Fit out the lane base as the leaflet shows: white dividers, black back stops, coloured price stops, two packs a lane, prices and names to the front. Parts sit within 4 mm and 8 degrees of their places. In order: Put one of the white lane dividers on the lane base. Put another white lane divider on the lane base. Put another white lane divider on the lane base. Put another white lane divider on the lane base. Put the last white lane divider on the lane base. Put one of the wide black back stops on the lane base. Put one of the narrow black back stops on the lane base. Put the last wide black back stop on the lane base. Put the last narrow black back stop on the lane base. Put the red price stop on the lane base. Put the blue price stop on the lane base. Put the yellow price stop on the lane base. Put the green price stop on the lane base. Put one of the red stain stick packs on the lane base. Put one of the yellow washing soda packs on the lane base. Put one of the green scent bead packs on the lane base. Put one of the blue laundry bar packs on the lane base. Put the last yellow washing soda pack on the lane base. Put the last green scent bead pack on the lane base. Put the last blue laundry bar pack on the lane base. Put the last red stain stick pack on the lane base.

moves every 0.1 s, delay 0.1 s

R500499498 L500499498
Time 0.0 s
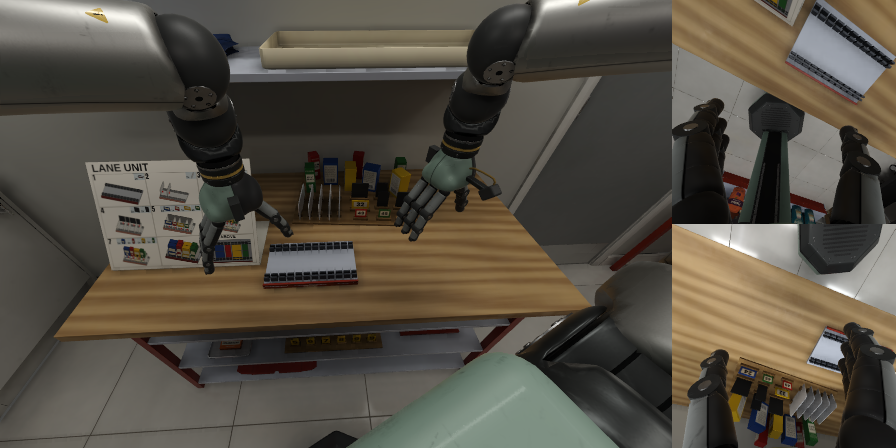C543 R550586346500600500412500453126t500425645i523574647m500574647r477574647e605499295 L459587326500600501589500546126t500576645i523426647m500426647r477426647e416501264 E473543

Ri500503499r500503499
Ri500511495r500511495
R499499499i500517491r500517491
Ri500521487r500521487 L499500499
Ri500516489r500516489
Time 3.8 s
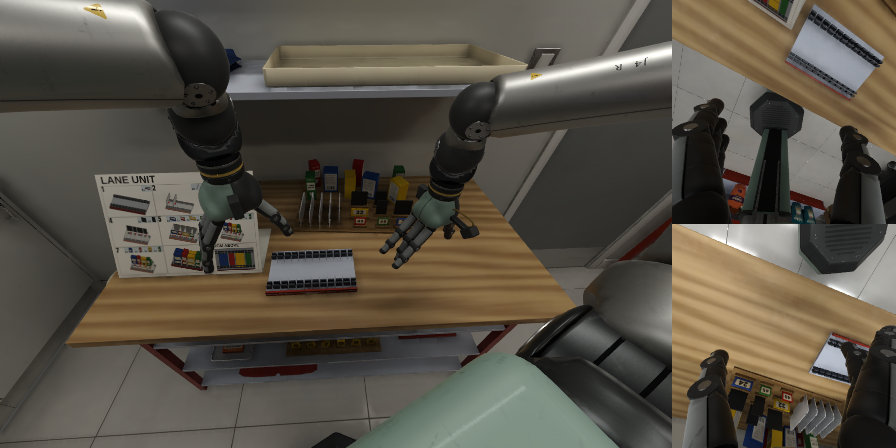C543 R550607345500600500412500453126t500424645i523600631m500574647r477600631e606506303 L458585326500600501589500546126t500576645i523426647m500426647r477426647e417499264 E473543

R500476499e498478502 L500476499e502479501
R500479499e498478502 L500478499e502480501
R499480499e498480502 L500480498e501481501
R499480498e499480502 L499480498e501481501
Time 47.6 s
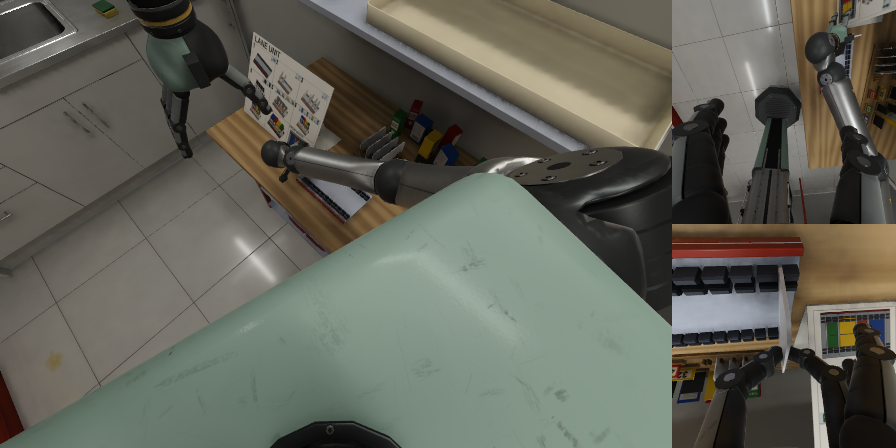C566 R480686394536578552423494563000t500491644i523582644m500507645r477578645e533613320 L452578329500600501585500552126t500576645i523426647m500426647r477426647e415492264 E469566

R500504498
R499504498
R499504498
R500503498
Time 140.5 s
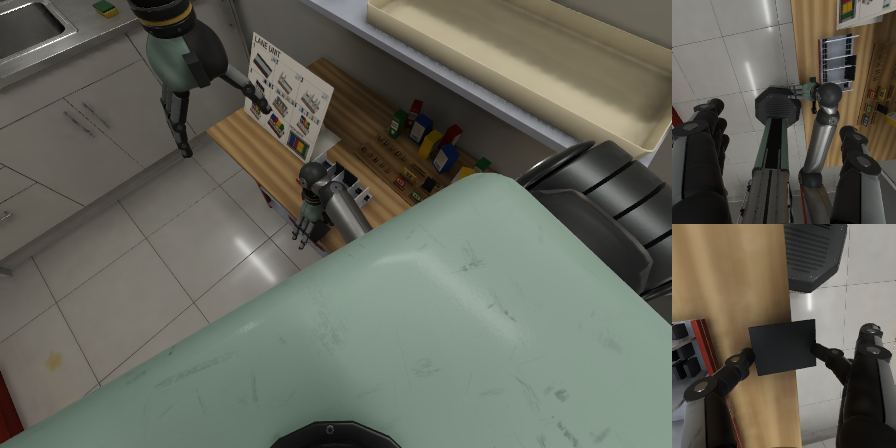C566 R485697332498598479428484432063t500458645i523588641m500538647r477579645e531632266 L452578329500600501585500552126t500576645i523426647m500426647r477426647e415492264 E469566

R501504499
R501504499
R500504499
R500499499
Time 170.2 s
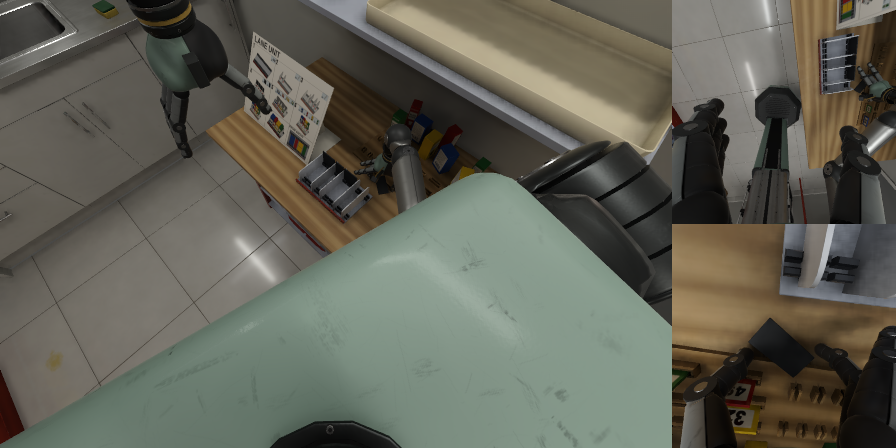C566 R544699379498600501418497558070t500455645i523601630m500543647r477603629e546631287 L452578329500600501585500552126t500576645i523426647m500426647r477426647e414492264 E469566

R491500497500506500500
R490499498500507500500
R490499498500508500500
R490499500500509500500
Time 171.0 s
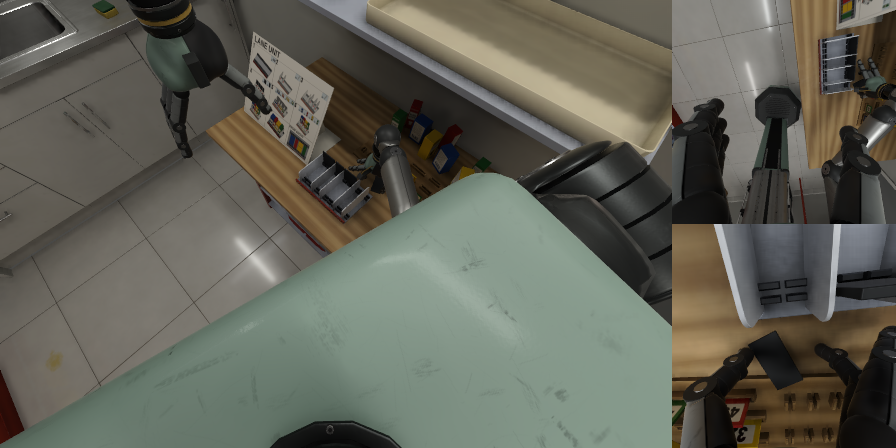C566 R536699379498600502433498574071t500455645i523601630m500543647r477603629e544631288 L452578329500600501585500552126t500576645i523426647m500426647r477426647e414492264 E469566

hold
hold
R502499498501497500500
R505499498501494500500t500502499i500501499m500496499
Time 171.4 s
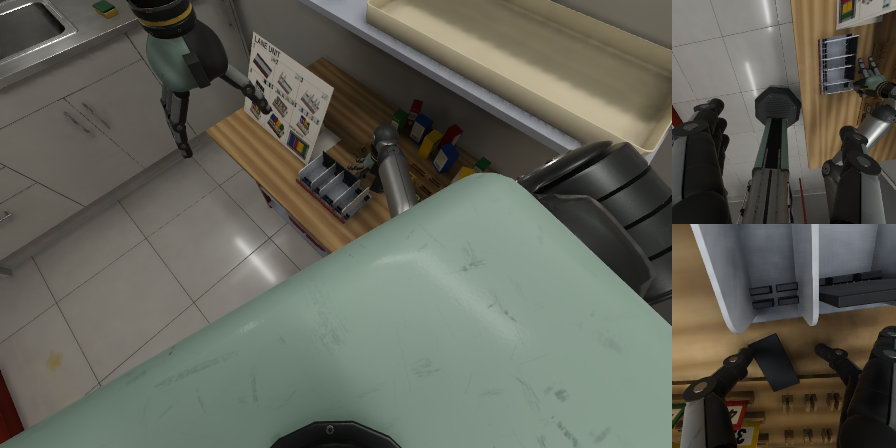C566 R536699380498600502432497573071t500455645i523601630m500543647r477603629e544631288 L452578329500600501585500552126t500576645i523426647m500426647r477426647e414492264 E469566

R506500499500493500500t500506499i500499501m500490499r500498502
R507500501500493500500t500508499i500495504m500488498r500494505
R507499502500493500500t500501500i500502498m500499500r500500499
R506499502500492500500t500502500m500501500r500502498
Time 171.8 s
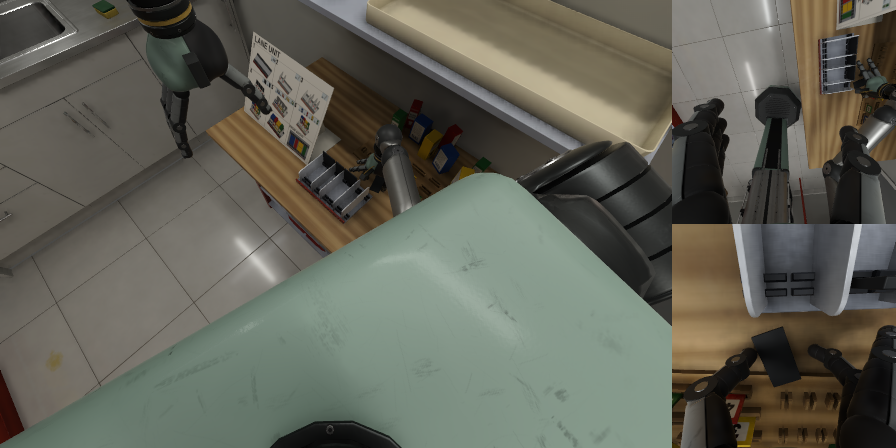C566 R539699380498600502425497566056t500460645i523598633m500534646r477599632e545631289 L452578329500600501585500552126t500576645i523426647m500426647r477426647e414492264 E469566

R505500501500492500500m500500501
R505500501500493500500t500504500i500500499m500493500r500501500
R505499500501493500500t500501500i500501500m500499500r500501500
R505499499501493500500t500504500m500498500
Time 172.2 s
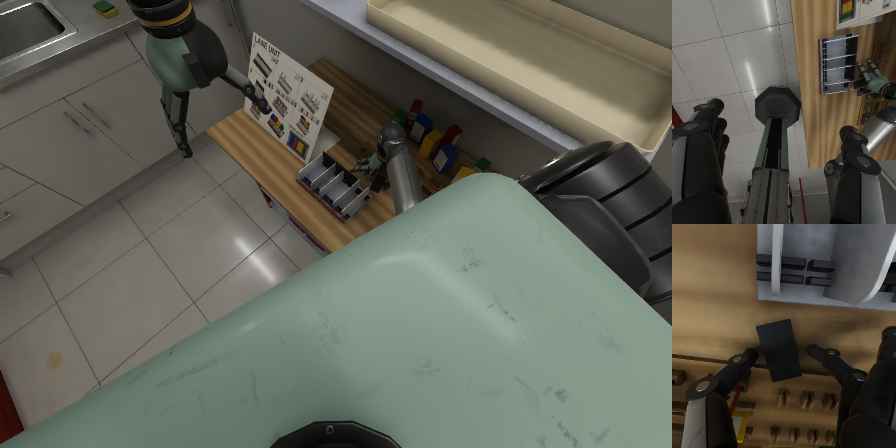C566 R541700381498600502418497557053t500462645i523601630m500532646r477603629e546630290 L452578329500600501585500552126t500576645i523426647m500426647r477426647e414492264 E469566

Rt500505500
Rt500501500m500500501
Rt500504500i500499502m500493499r500499501
Rt500508499i500495504m500486497r500494505
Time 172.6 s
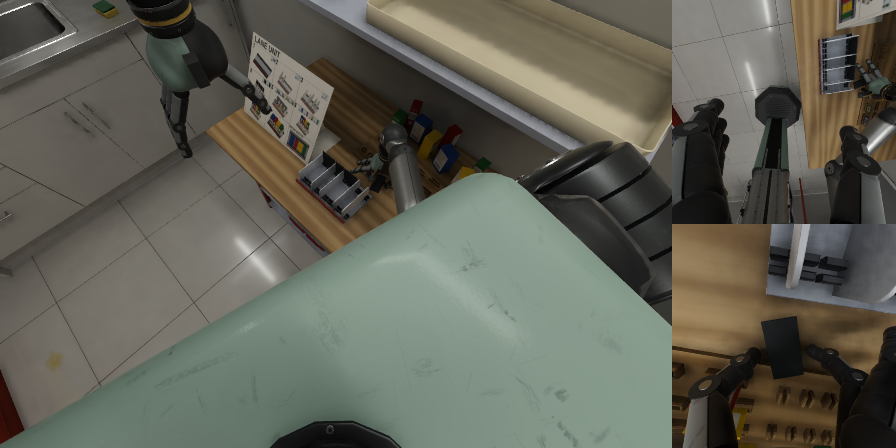C566 R542700381498600502416497554049t500464645i523603629m500531647r477603629e546630290 L452578329500600501585500552126t500576645i523426647m500426647r477426647e414492264 E469566

Rt500511498i500494505m500482496
Rt500501500i500501499m500505501r500501499
Rt500500501m500503502
Rt500503500i500506495m500496500r500502498
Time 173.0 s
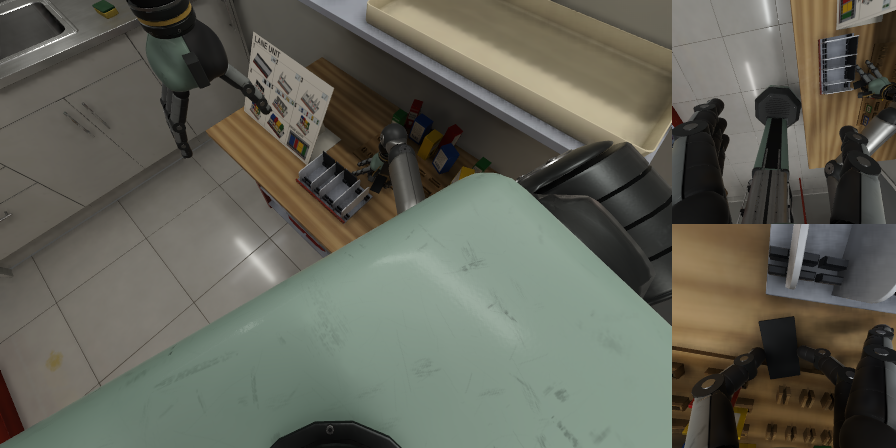C566 R542700381498600502416497554040t500469644i523598633m500526646r477600631e546630290 L452578329500600501585500552126t500576645i523426647m500426647r477426647e414492264 E469566

R500500499t500508499i500499500m500486497r500495504
Rt500511497i500495504m500484495r500494505
Ri500493506r500494505
Rt500511498i500495504m500486496r500494505
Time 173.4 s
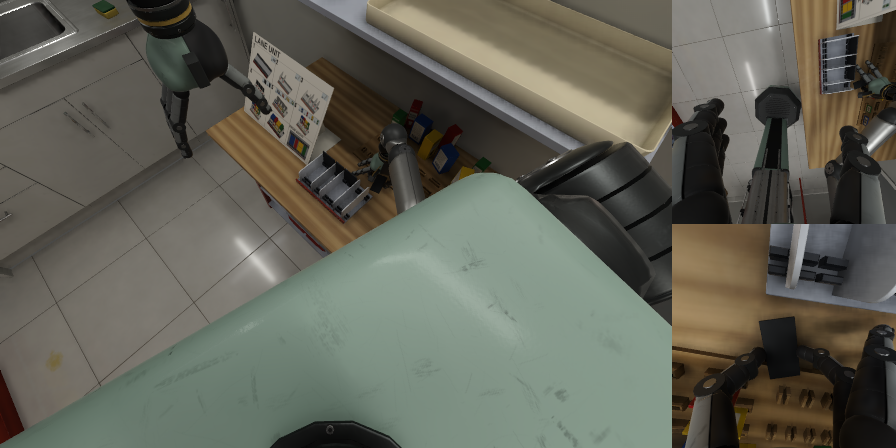C566 R542700381498600502416497554033t500471644i523594637m500521645r477596635e546630290 L452578329500600501585500552126t500576645i523426647m500426647r477426647e414492264 E469566

Rt500511498i500496502r500493505
Ri500497502r500493504
Ri500498502r500494504
Ri500495503r500494504
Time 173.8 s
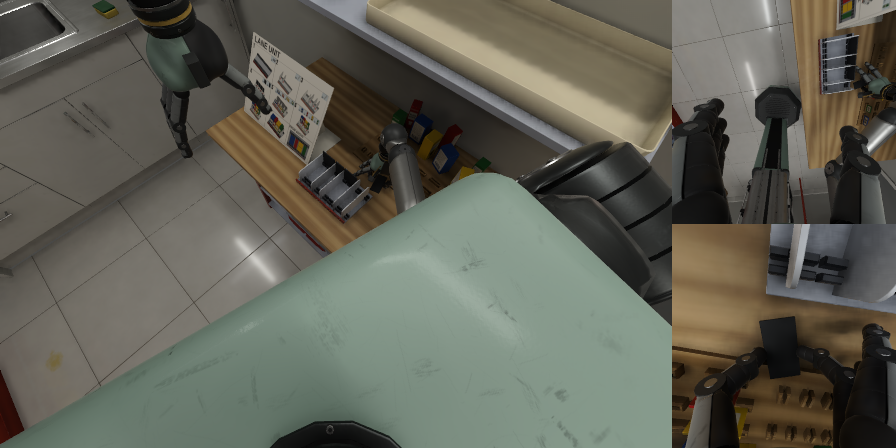C566 R542700381498600502416497554033t500471645i523590639m500522646r477588640e546630290 L452578329500600501585500552126t500576645i523426647m500426647r477426647e414492264 E469566

Ri500497502r500493504
Ri500500499r500497502
hold
R500499499r500499500
Rr500500499
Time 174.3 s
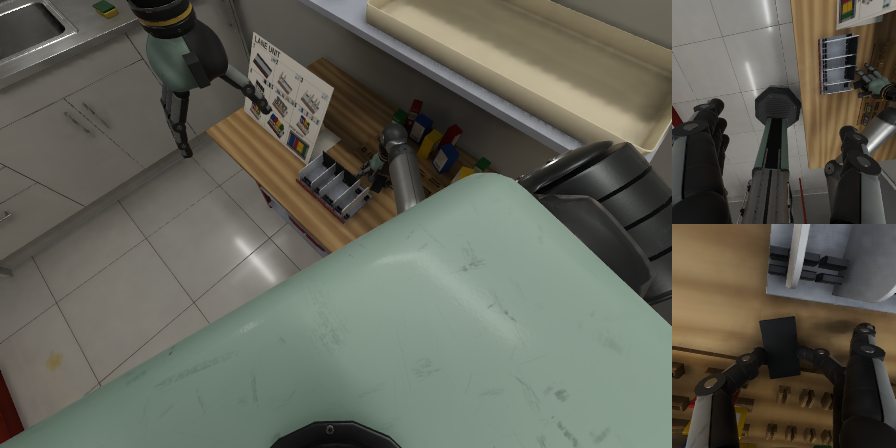C566 R542700381498600502416497554033t500471645i523584643m500522646r477584643e546630290 L452578329500600501585500552126t500576645i523426647m500426647r477426647e414492264 E469566

hold
Rr500497501e504499505
R500498499r500495502
R500495499
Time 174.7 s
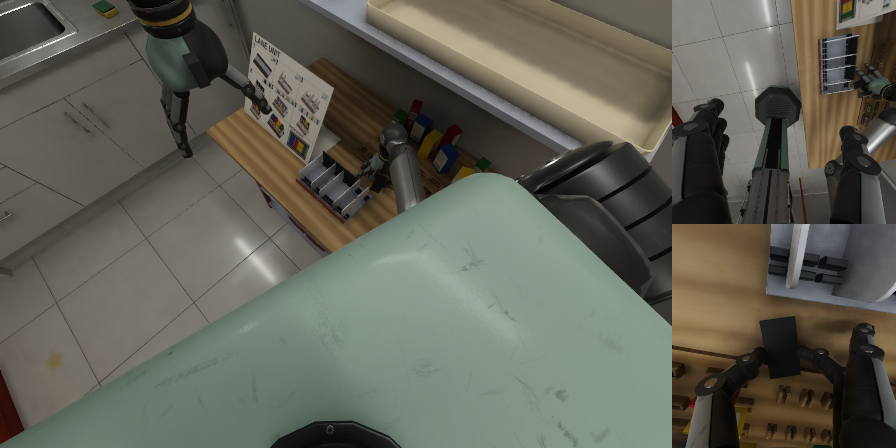C566 R542699381498600502416497554032t500472645i523584643m500521645r477581643e547630290 L452578329500600501585500552126t500576645i523426647m500426647r477426647e414492264 E469566

R499494499
R499491499i500506496m500486496r500501500
R499487499t500509498m500484495r500501500
R499484498
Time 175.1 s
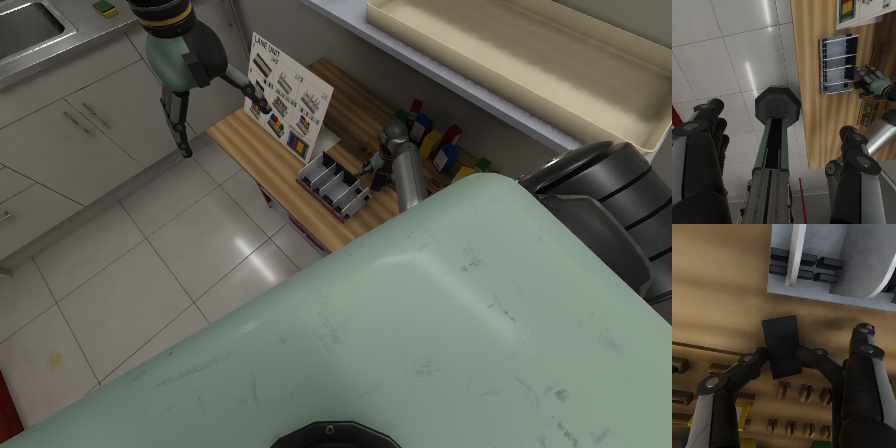C566 R542697381498600502416497554029t500474644i523585643m500520646r477579644e546630290 L452578329500600501585500552126t500576645i523426647m500426647r477426647e414492264 E469566

R496476497499500502500t500510498i500504497m500483494r500499501
R491468496497501504500
R483464493496503505500
R475465488496504506500
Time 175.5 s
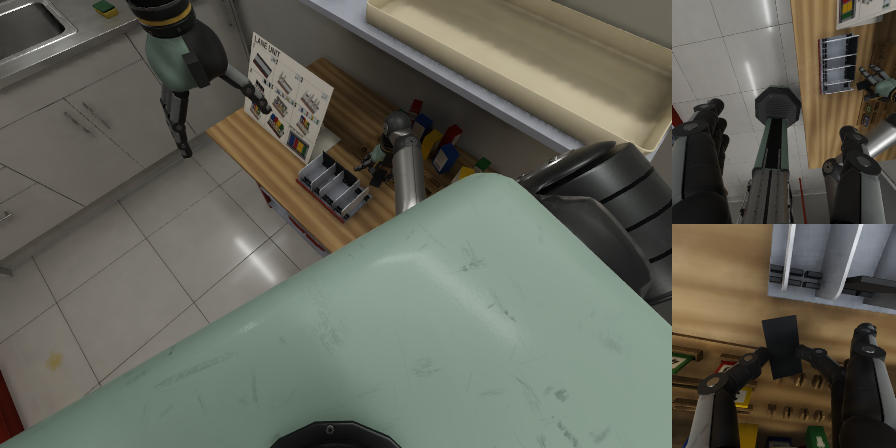C566 R539686380494600499417495555028t500474645i523584643m500520647r477579645e539630290 L452578329500600501585500552126t500576645i523426647m500426647r477426647e414492264 E469566

R468471482498505505500
R463481476500506503500
R459491471501506501500
R457498468502505500500
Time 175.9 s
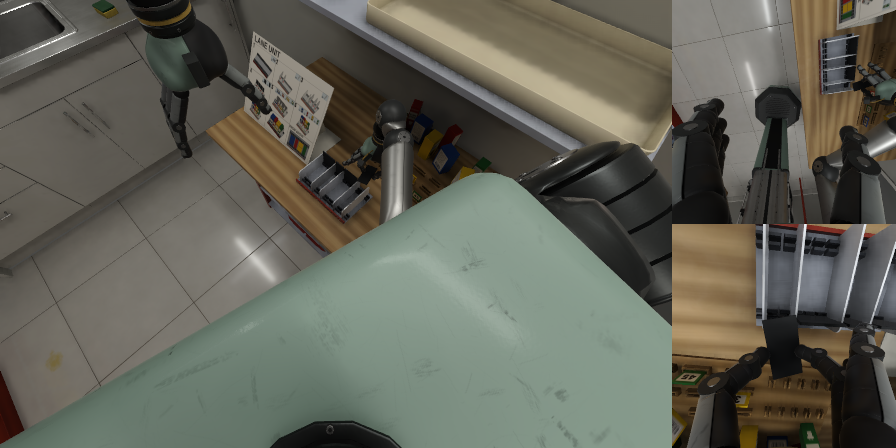C566 R525675372487599499422491561028t500475645i523584643m500520647r477579645e530631281 L452578329500600501585500552126t500576645i523426647m500426647r477426647e414492264 E469566

R456503469502505499500
R455506470501506499500
R454508473500506499500
R452508475498505500500
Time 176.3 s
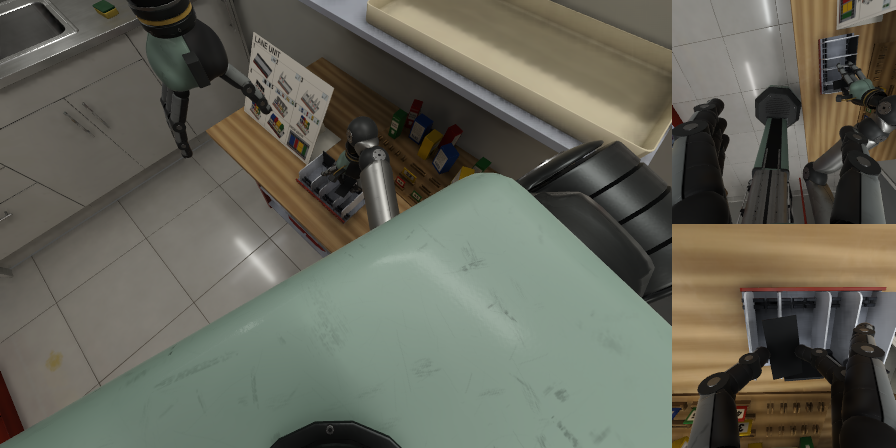C566 R505678359489599502427491568028t500475645i523584643m500520647r477578645e533632271 L452578329500600501585500552126t500576645i523426647m500426647r477426647e414492264 E469566

R452509480497505501500
R451512484496505502500
R452515490495504502500
R451518494495503502500
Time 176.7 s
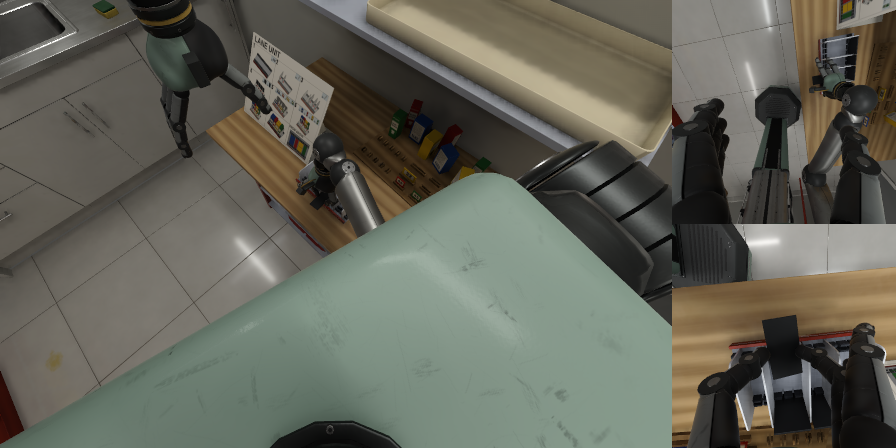C566 R484683352488599498432494573028t500475645i523584643m500520647r477578645e530632273 L452578329500600501585500552126t500576645i523426647m500426647r477426647e415492264 E469566

R459520498496502501500
R468521500497502500500t500508498m500482493r500500499
R480518501498501500500
R490514500
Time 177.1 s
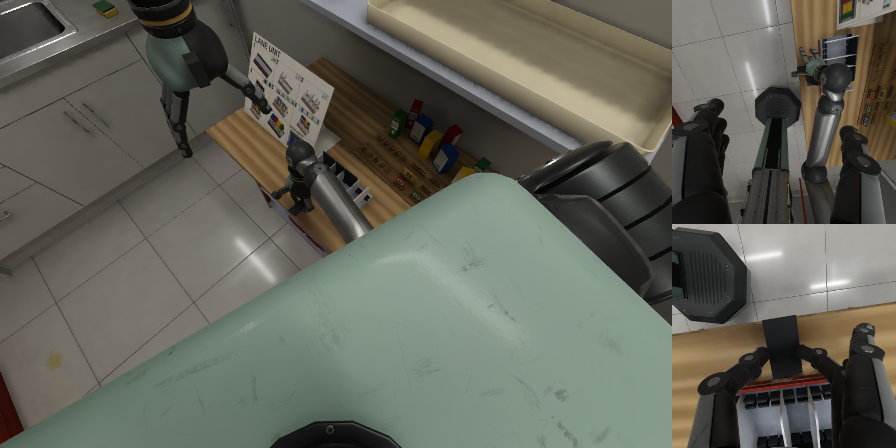C566 R468692351488599492435498576028t500474645i523584643m500520647r477578645e524629280 L452578329500600501585500552126t500576645i523426647m500426647r477426647e415492264 E469566

R496508499500500501500
hold
hold
hold
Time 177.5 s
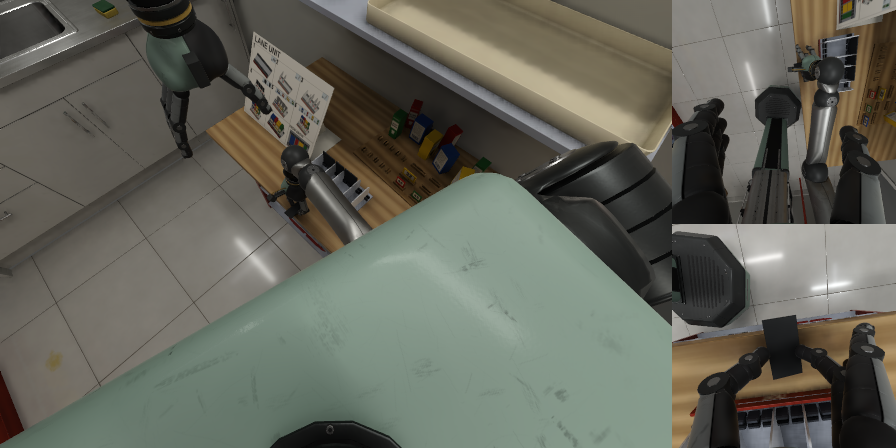C566 R466696351487599491435498576028t500474645i523584643m500520647r477578644e523629281 L452578329500600501585500552126t500576645i523426647m500426647r477426647e415492264 E469566

hold
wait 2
R500499500m500481492r500499501
hold
hold
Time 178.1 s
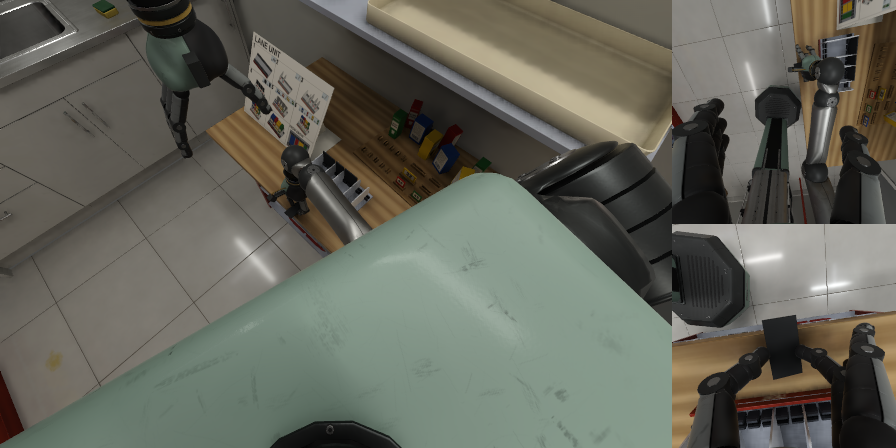C566 R466696352487599492435498576028t500474645i523584643m500520647r477578645e523629281 L452578329500600501585500552126t500576645i523426647m500426647r477426647e415492264 E469566

R501500499
hold
hold
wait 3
R500499499501500502500
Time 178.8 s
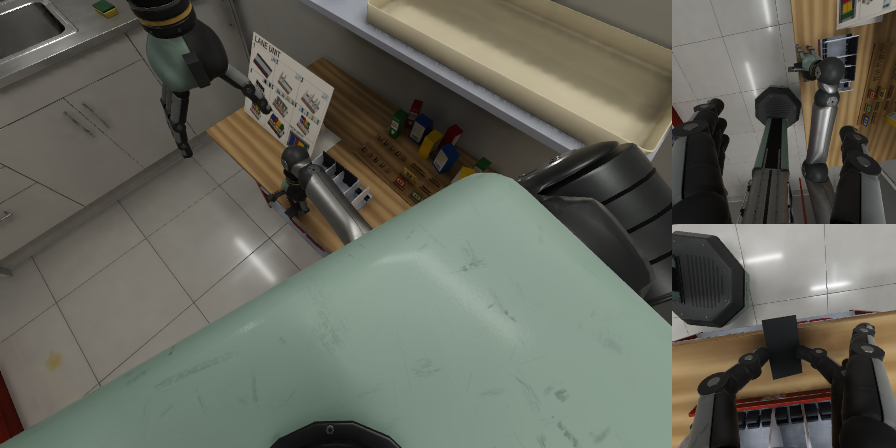C566 R466696352487599491435498576028t500474645i523584643m500520647r477578645e523629281 L452578329500600501585500552126t500576645i523426647m500426647r477426647e415492264 E469566

R500500498503500503500e504501497
R500501497504500504500
R501502497504500506500
R500502496504499507500
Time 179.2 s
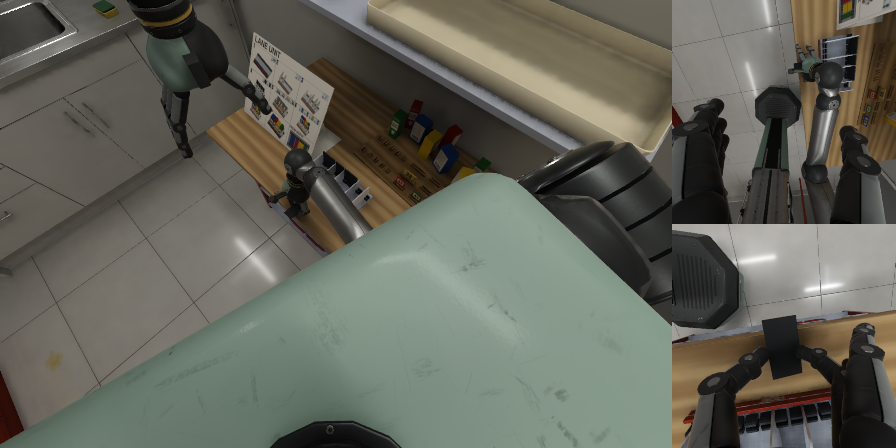C566 R466697351481598496435490575028t500474645i523584643m500520647r477577645e525630277 L452578329500600501585500552126t500576645i523426647m500426647r477426647e415492264 E469566

R500501497505500506500
R500502497504500505500e508503495
R500502497503500504500
R501503499502500502500
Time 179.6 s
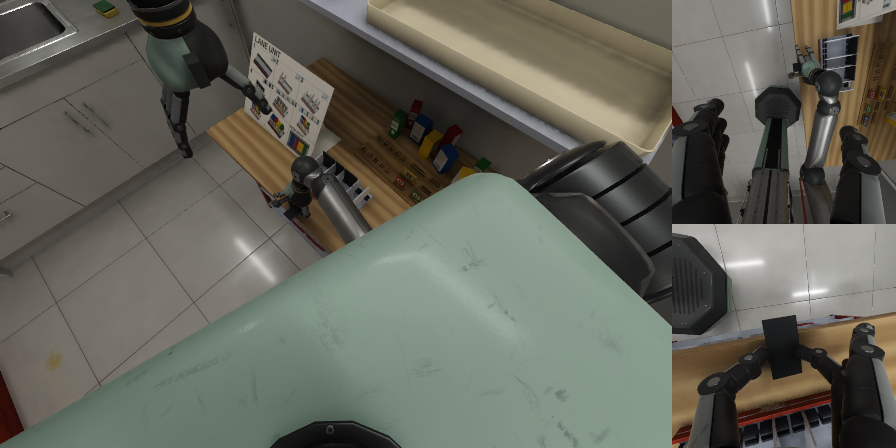C566 R466698350474596502436481574028t500474645i523584643m500520647r477577645e528631273 L452578329500600501585500552126t500576645i523426647m500426647r477426647e415492264 E469566

R500504499
R500505499
R500505499
R500504499
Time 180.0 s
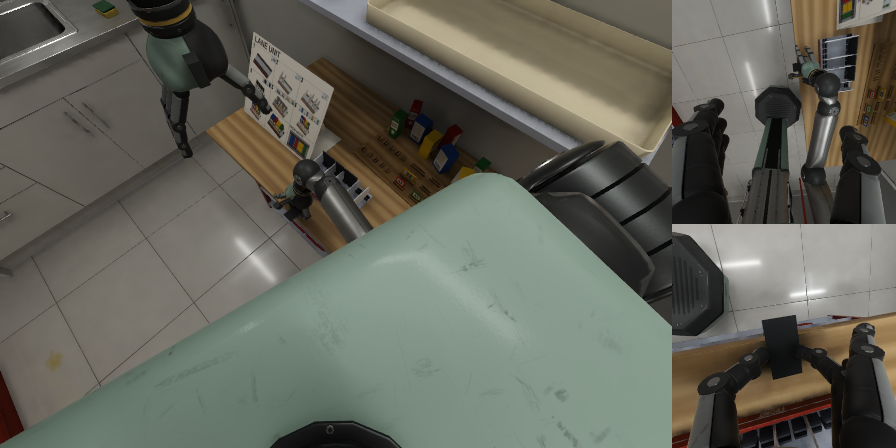C566 R466700350473596502436480574028t500474645i523584643m500520647r477577645e528631274 L452578329500600501585500552126t500576645i523426647m500426647r477426647e415492264 E469566

R500499499
hold
hold
hold
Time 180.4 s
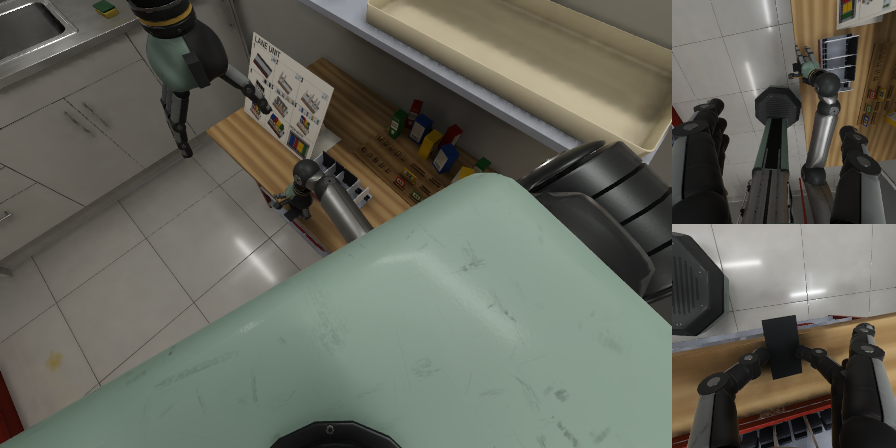C566 R466700350473596502436481574028t500474645i523584643m500520647r477577645e528631273 L452578329500600501585500552126t500576645i523426647m500426647r477426647e415492264 E469566

hold
hold
R500499499500492501500
R500498500500484501500
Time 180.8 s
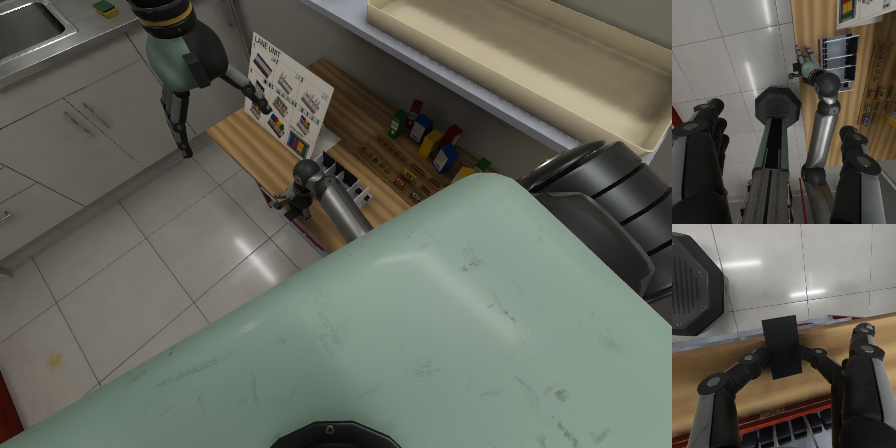C566 R466700350473596501433480571028t500474645i523584643m500520647r477577645e528631274 L452578329500600501585500552126t500576645i523426647m500426647r477426647e415492264 E469566

R500499501501481500500
R500500500501483500500
R501499500500490500500
hold
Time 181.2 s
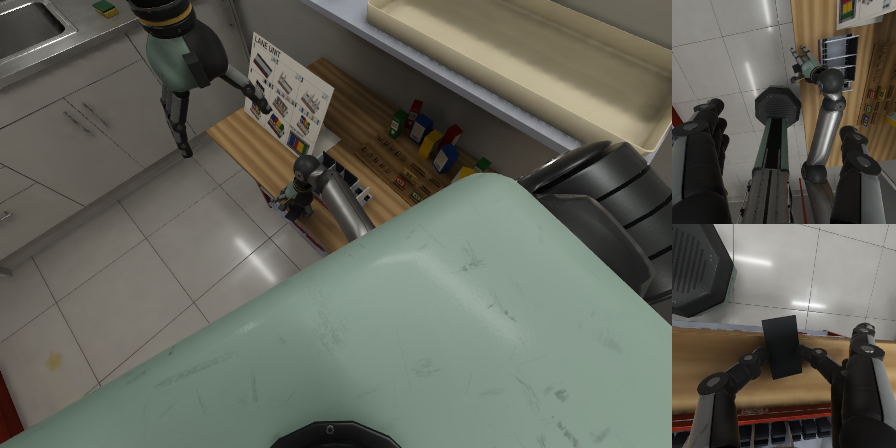C566 R466699350473596495418480554028t500474645i523584643m500520647r477577645e525630277 L452578329500600501585500552126t500576645i523426647m500426647r477426647e415492264 E469566

R500499499500499500500
hold
hold
hold
Re504500508
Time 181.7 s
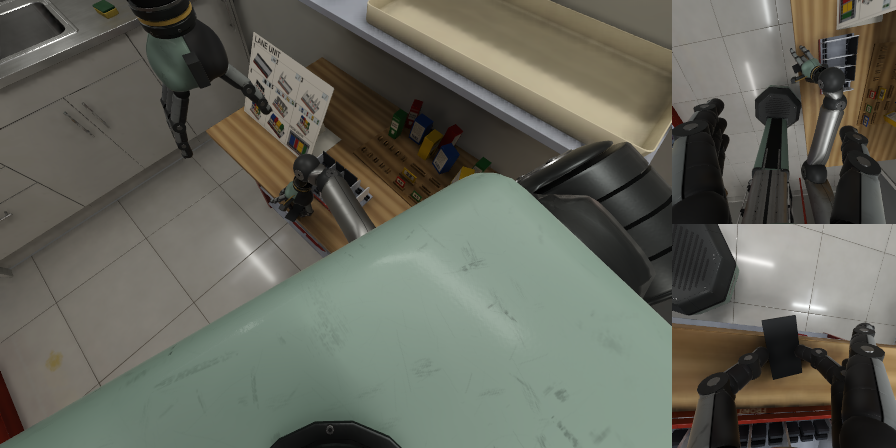C566 R466699351473596495418480553028t500474645i523584643m500520647r477577645e525630278 L452578329500600501585500552126t500576645i523426647m500426647r477426647e415492264 E469566

R501500499t500507499i500504497m500485494
R501499499t500502500i500502499m500494498
Rt500499500i500501500m500501500
R500499499
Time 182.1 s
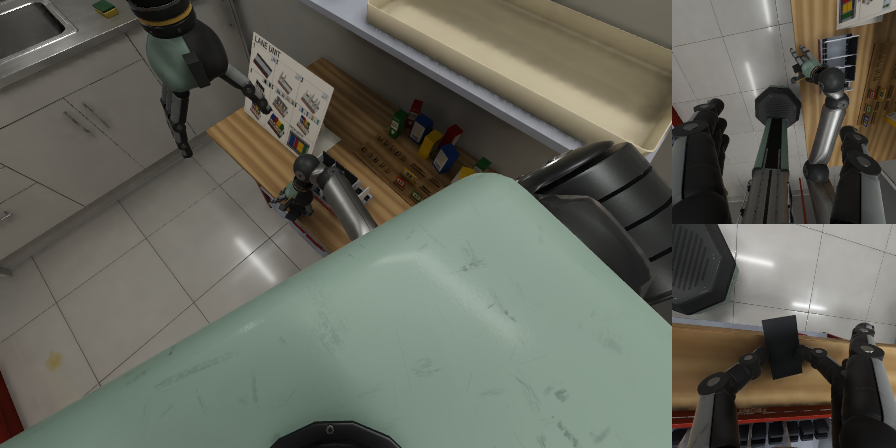C566 R466699351473596495418480553029t500473645i523584643m500520647r477577645e526630279 L452578329500600501585500552126t500576645i523426647m500426647r477426647e414492264 E469566

Rt500499500m500501500
Rt500498500m500501500
Rt500496500i500503498m500504500r500505498
R501498499t500492500i500507495m500509500r500510495
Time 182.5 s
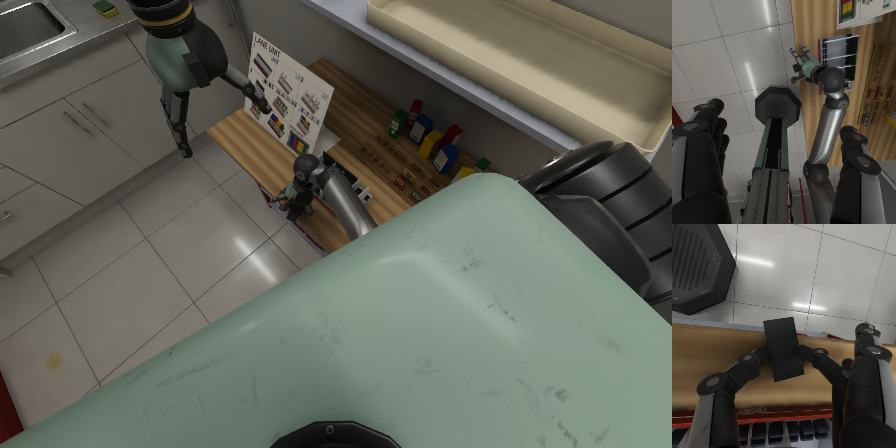C566 R466699351473596495418480553032t500473645i523585643m500522647r477578645e526630279 L452578329500600501585500552126t500576645i523426647m500426647r477426647e415492264 E469566

R501497499t500489500i500511493m500509500r500514492
R500493499t500493500i500511492r500516489
R500488499t500498500i500511492r500513491
R500485499501499499500t500502500i500508493r500511492
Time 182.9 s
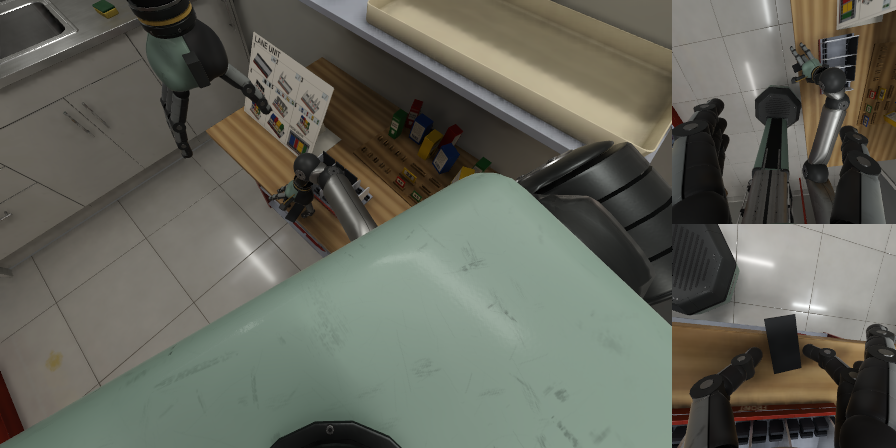C566 R466697351473596495418480553049t500464645i523595635m500531647r477593636e525630278 L452578329500600501585500552126t500576645i523426647m500426647r477426647e415492264 E469566

R500486498502497497500
R498490496505491494500i500503497r500503497
R496496494508485491500r500501499
R495499493510480488500r500501499
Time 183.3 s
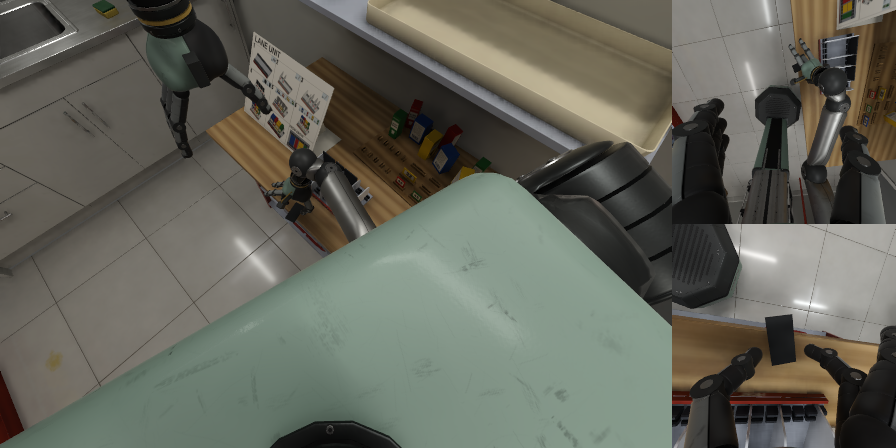C566 R465693350480598498412483544048t500466645i523602630m500531647r477601631e528630280 L452578329500600501585500552126t500576645i523426647m500426647r477426647e415492264 E469566

R495500491511477485500t500501500m500498500
R494500490512475484500t500505500m500495500
R494501489512474483500t500508500m500491500
R494501489511474482500t500511500m500490500
